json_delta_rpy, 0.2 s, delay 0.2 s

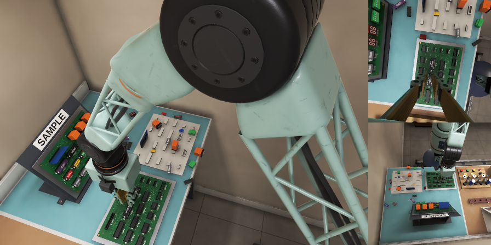R 690 -124 66, 0 0 -100, -100 -1 0, 19. Camera 388 162 907, 20 -60 -77, -95 -31 -1

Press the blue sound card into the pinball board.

{"arm": {"position": {"x": 11.8, "y": -50.8, "z": 4.1}, "rotation": {"roll": -0.2, "pitch": -0.5, "yaw": 0.1}, "grip": 0.07}}
